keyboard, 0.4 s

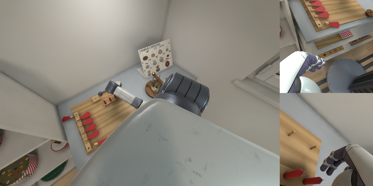R -187 670 492, 24 97 10, -37 0 93, 28, tips 15 25 125, 24 68 125, 6 68 125, -10 40 66, -21 39 59. L -262 515 -301, 68 74 1, 41 -37 -83, 96, tips 15 12 123, 21 -106 124, 4 -106 125, -13 -107 122, -28 -104 102. Base. Head -58 55. Camera 1522, 0 82 57, 100 0 0

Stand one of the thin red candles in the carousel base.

R> d1 f28
